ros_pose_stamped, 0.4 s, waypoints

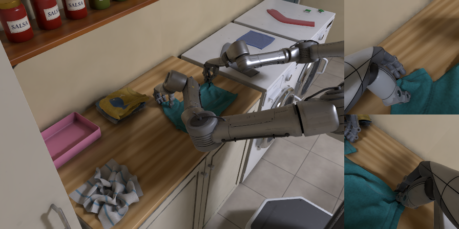R 717 -92 41, 4 11 -99, 99 12 5, 0, tips 19 51 132, 27 60 137, 6 56 135, -11 51 132. L 787 158 17, -2 -10 -99, -98 18 0, 41, tips 14 -23 134, 25 -80 135, 7 -80 135, -11 -79 131. Base. Camera 54 969 915, 49 -56 -67, -76 -65 0
right_pose: {position: {x: 0.7172, y: -0.0916, z: 0.0412}, orientation: {x: -0.662, y: -0.747, z: -0.055, w: 0.021}}
right_gripper: {position: 0.0000}
right_thumb: {thumb_x: 0.0187, thumb_y: 0.0505, thumb_z: 0.1325}
right_index: {index_x: 0.0272, index_y: 0.0602, index_z: 0.1370}
right_middle: {middle_x: 0.0062, middle_y: 0.0555, middle_z: 0.1351}
right_ring: {ring_x: -0.0115, ring_y: 0.0514, ring_z: 0.1317}
left_pose: {position: {x: 0.7868, y: 0.1577, z: 0.0171}, orientation: {x: 0.639, y: -0.768, z: 0.031, w: 0.041}}
left_gripper: {position: 0.0413}
left_thumb: {thumb_x: 0.0139, thumb_y: -0.0225, thumb_z: 0.1343}
left_index: {index_x: 0.0250, index_y: -0.0797, index_z: 0.1353}
left_middle: {middle_x: 0.0067, middle_y: -0.0804, middle_z: 0.1352}
left_ring: {ring_x: -0.0112, ring_y: -0.0791, ring_z: 0.1314}
base: {forward: 0.0000, left: 0.0000, turn_left: 0.000}

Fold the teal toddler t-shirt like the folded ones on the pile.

right_pose: {position: {x: 0.7173, y: -0.0913, z: 0.0412}, orientation: {x: -0.662, y: -0.747, z: -0.055, w: 0.021}}
right_thumb: {thumb_x: 0.0226, thumb_y: 0.0816, thumb_z: 0.1144}
right_index: {index_x: 0.0196, index_y: 0.0341, index_z: 0.1250}
right_middle: {middle_x: 0.0056, middle_y: 0.0454, middle_z: 0.1295}
right_ring: {ring_x: -0.0115, ring_y: 0.0513, ring_z: 0.1317}
left_pose: {position: {x: 0.7828, y: 0.1597, z: 0.0148}, orientation: {x: 0.635, y: -0.771, z: 0.036, w: 0.040}}
left_gripper: {position: 0.0000}
left_thumb: {thumb_x: 0.0185, thumb_y: -0.0640, thumb_z: 0.1196}
left_index: {index_x: 0.0227, index_y: -0.0568, index_z: 0.1293}
left_middle: {middle_x: 0.0057, middle_y: -0.0677, middle_z: 0.1313}
left_ring: {ring_x: -0.0112, ring_y: -0.0749, ring_z: 0.1314}
base: {forward: -0.0002, left: 0.0001, turn_left: 0.000}
